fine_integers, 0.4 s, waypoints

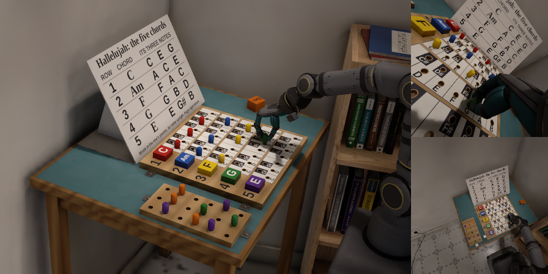R 466 -119 48, 0 0 -100, 99 -13 0, 9, tips 12 28 104, 20 49 105, 6 50 105. Base. Camera 45 1283 918, 34 -78 -52, -90 -43 7
46589,-11897,4783,-23600,-20697,27,907,1247,2798,10375,1992,4927,10535,553,5002,10515,0,0,0

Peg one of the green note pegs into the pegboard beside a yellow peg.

46503,-11904,4422,-23614,-20710,-410,0,1345,3699,10170,1918,4574,10381,468,4493,10394,-10,-2,0
